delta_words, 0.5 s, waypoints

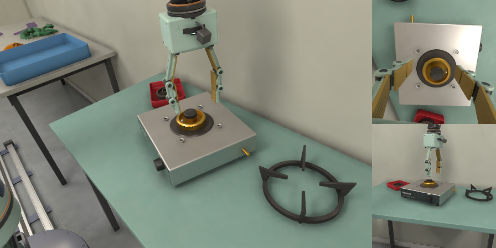R -13 388 624, 0 100 0, -94 0 -33, 106. Camera 565, -6 60 80, 99 11 0

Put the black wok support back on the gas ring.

R right 83 down 15 near 93 cw 15 close 64
